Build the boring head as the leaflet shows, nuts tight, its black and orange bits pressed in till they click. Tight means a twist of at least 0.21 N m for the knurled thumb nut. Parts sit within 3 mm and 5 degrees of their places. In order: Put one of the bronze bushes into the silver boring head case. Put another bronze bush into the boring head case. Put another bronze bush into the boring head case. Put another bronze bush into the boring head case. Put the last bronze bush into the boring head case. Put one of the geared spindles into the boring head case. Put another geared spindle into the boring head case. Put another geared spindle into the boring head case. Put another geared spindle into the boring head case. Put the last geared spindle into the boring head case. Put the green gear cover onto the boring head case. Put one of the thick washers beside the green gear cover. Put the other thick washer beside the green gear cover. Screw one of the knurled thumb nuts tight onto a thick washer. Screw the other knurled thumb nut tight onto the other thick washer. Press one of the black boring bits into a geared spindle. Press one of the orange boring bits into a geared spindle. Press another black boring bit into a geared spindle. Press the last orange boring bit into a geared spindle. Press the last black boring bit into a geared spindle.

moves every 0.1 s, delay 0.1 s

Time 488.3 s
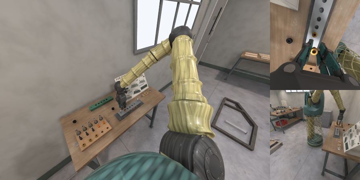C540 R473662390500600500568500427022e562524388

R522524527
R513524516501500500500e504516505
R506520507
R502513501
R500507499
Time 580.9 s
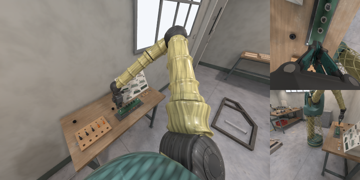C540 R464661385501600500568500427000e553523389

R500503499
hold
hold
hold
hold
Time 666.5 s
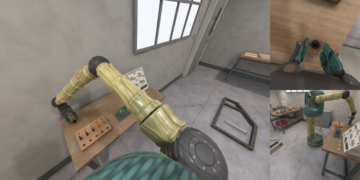C540 R356683366501600500424500435046e453553365

hold
R500500500
hold
hold
R502505497
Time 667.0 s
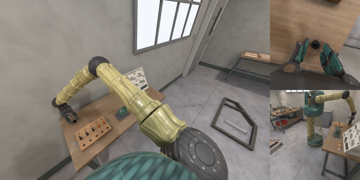C540 R356683366500600500424500435046e453554365

R503510496
R502512497
R500511499
R500507499
R500503500500500500460
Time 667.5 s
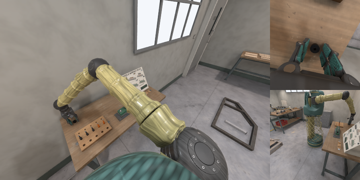C540 R357688365500600500424500435046e452556364

R500500500500500500460
R500500500500500500460
R500500500500500500471
R501498500e503501503
R502490500
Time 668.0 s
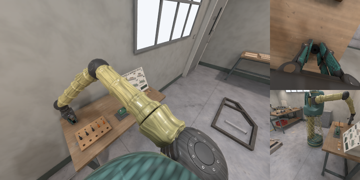C540 R357689365500600500424500435025e452557364

R506481501
R518474502500498500500
R530472504500494500500
R532477506500481500500e531476518
R529485505499467500500e531490521
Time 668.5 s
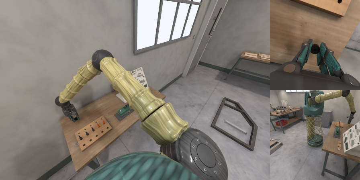C540 R366678366499600501429500430025e459546368

R529490505499461499500e532495521
R531489505500460499500e533495520
R535488505500460500500e536494520
R538489506500460500500e538493519
R541491507499460500500e541494519
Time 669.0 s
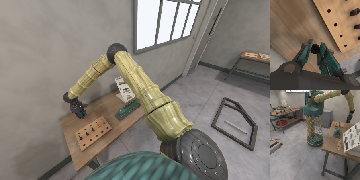C540 R383672369500600501493501400025e476541379

R542491507499460499500e544495519
R543490507500460499500e544495517
R544490506500459500500e545495515
R544490506500459500500e547497514
R544490507500460499500e547497512
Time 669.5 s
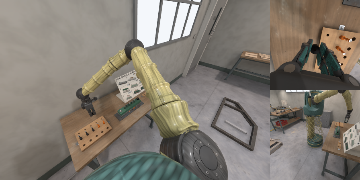C540 R406667373499600500564501423025e500538389

R544491507499460499500e547497510
R544490507499460499500e548498508
R544489507500460500500e549499506
R544490507500460500500e549499504
R542491507500460500500e546500502
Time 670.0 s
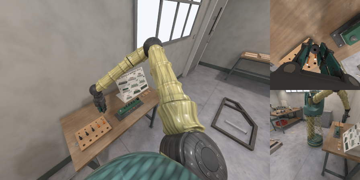C540 R430661378499600500599501487025e526537394

R540492506500460499500e546502501
R537493506500460499500e543503500
R535494505500460499500e541504499
R532495505500459500500e537504497
R529496504500461500500e534504496
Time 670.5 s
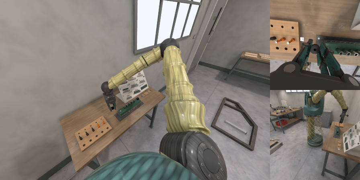C540 R451658381500600500581500559025e551538394

R530498504500468499500e535506496
R531500505500477499500
R526505504500488500500
R519510502
R509510501
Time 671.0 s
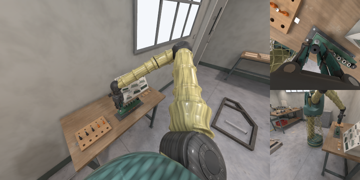C540 R466659384499600500549500587025e569541392

R502506500
R499503499
R500501499
hold
hold
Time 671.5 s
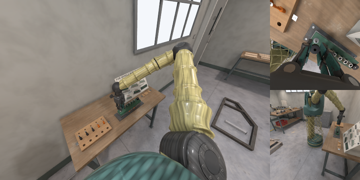C540 R468661384500600500549500587025e571543392

hold
R494505503
R491510506
R493514505
R497514501500500500500e494509504
R500512499e497508503
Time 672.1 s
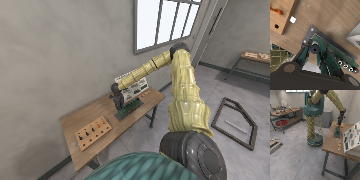C540 R465665386500600500549500587025e567543393

R501508500
R500504500
hold
hold
R500503500
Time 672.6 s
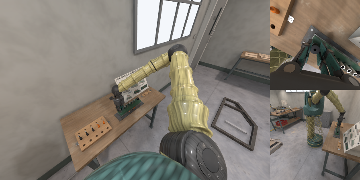C540 R465669386500600500549500587025e566546395

R500506500500504500500
R500505500500522500500
R500502500500541500500e499502500
R500501500500551499500e500503501
R500501500500553499500
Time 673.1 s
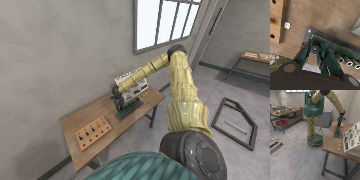C540 R465671386500600500573500568025e565546395

R500501500500553499500e499501500
R500501500500553499500
R500501500500553499500e500501500
R500500500500553499500e499503501
R500500500500553499500
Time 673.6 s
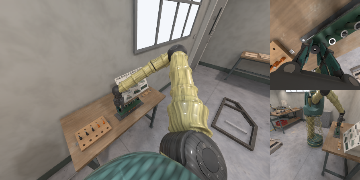C540 R465671386499600500597500477025e565547395

R500500500500553499500e498499500
R500500500500553499500e499502500
R500500500500553499500
R500500500500552499500e498502501
R500500500499552499500
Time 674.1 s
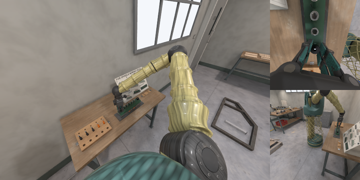C540 R465671386499600501534501406025e566547395

R500500500499553499500e500501500
R500500500500553499500
R500500500500553499500e501501500
R500500500500553500500
R500500500500552500500e501502500
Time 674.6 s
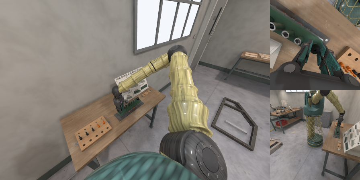C540 R465671386500600500441500419025e566547395

R500500500500552499500e500503501
R500500500500553499500
R500500500500553500500e500501500
R500500500500553499500
R500500500500552499500e500501500
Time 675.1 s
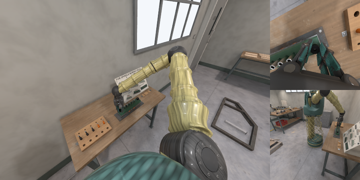C540 R465671386500600500400500504025e566548395

R500500500500552499500
R500500500500549499500e501503501
R500500500500531499500
R500500500500512500500
hold
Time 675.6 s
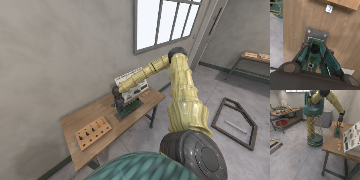C540 R465671386500600500437500577025e567550395

hold
R500500500500499500510
R500500500500499500509
hold
hold
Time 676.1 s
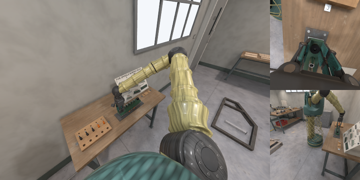C540 R465671386500600500438500579034e567550395

R499499499500496500500
R499499499500479500500
R499500500500460500500e498499500
R500500500500450500500
R501500499500448500500e500500500
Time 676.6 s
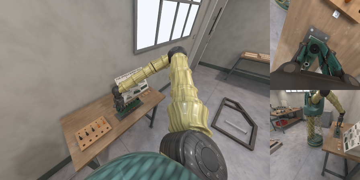C540 R465671386500600500412500548034e566549395

R500499499500449500500
R500500499500449500500e499500500
R499500500500449500500
R500500500500449500500e500500500
R500499500500448500500
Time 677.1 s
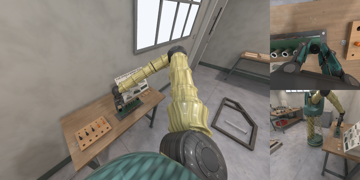C540 R465671386500600500410500456034e566548395

R500499499500448500500e500500500
R499499499500449501500
R499500499500449501500e500500500
R500500500500448500500e499500500
R500500500500448500500
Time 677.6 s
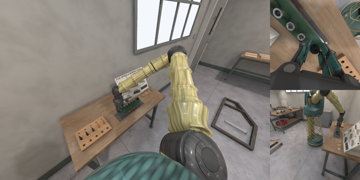C540 R465671386500600500485500401034e566548395

R500500500500449500500e500500500
R499499499500449500500
R500499499500449500500e500500500
R499499500500449501500
R500500500500449501500e500501500
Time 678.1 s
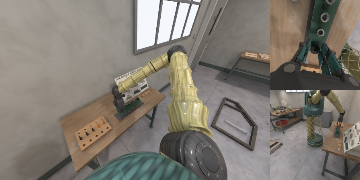C540 R465671386500600500572500431034e565547395

R500500500500448500500
R500500499500448500500e499500500
R499499499500449500500
R500499499500449500500e501500500
R500499500500449501500
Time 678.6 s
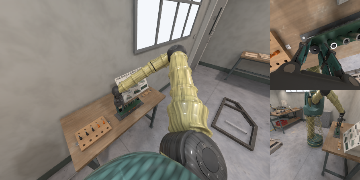C540 R465671386500600500598500519034e565547395

R500500500500449501500e501501500
R499500499500448500500
R500500499500449500500e499500500
R500500500500464500500
R500499500500485500500
